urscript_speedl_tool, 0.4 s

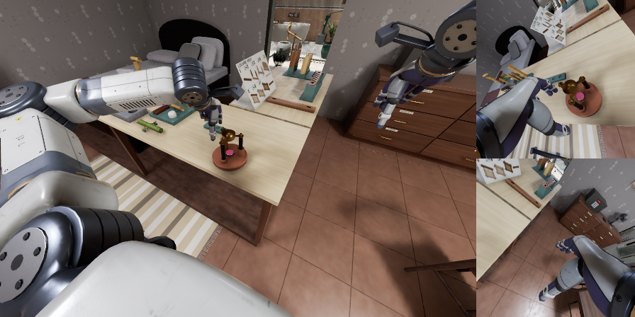R 375 217 379, 0 100 0, 50 0 86, 96, tips 15 -12 123, 21 106 124, 4 106 125, -13 107 122, -28 104 102. L -79 325 462, 0 100 1, -9 2 -100, 79, tips 15 1 124, 23 -94 126, 6 -94 126, -10 -40 66, -21 -39 59. Camera 559, 0 72 69, 100 0 0

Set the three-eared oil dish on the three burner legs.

halt
